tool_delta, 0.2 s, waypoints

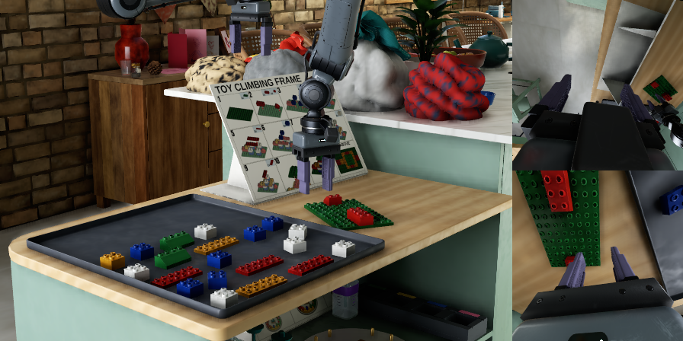R 130 477 1820, 0 100 0, -89 0 -46, 48. L -15 214 2214, 0 100 0, 74 0 -68, 94. Base. Camera 540, 0 24 97, 100 0 0

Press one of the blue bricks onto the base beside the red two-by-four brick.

R551623502500499466500 L500500500 B500500500
